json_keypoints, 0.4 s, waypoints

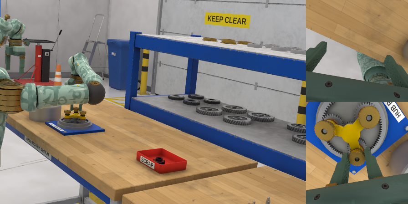R 536 -121 84, 0 0 -100, -69 73 0, 28. L 510 337 198, 0 1 -100, 0 -100 -1, 110. Base. Camera -782 -1636 537, 76 62 -19, 64 -76 9
{"right": {"points": [536.9, -120.7, 204.1, 553.0, -138.3, 84.0, 519.8, -103.3, 84.1]}, "left": {"points": [510.6, 336.7, 318.0, 510.2, 272.3, 197.7, 510.2, 402.3, 198.4]}, "base": [0.0, 0.0, 0.000]}

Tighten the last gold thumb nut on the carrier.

{"right": {"points": [537.0, -120.0, 203.5, 556.4, -141.2, 83.4, 516.3, -99.0, 83.5]}, "left": {"points": [510.8, 336.9, 317.9, 510.4, 272.5, 197.5, 510.4, 402.5, 198.2]}}
